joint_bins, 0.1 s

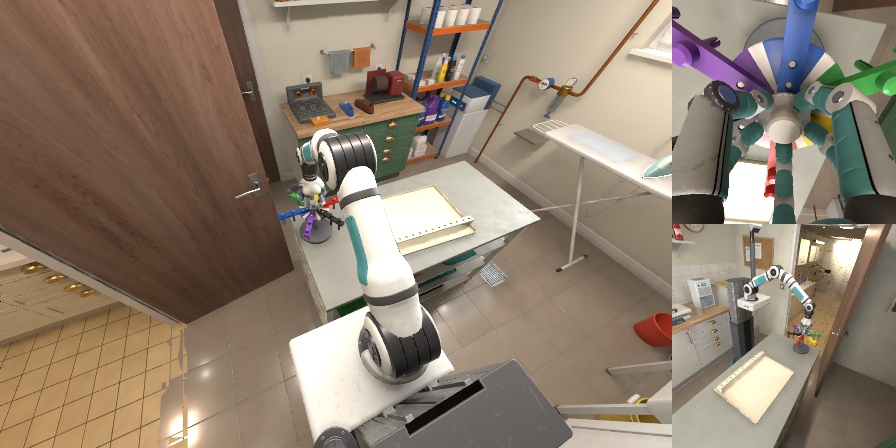R joints 2 49 77 0 54 43, 704 -25 206, 0 0 -100, 70 -71 0, 43, tips 0 -29 147, 28 -9 147, 17 24 147, -17 24 147, -28 -9 147. Torso joints 842. Base. Camera 14 157 933, 58 -25 -78, -39 -92 0

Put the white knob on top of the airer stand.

128 128 128 128 128 88 68 128 128 128 128 128 128 128 128 128 128 128 128 128 128 128 128 128 128 128
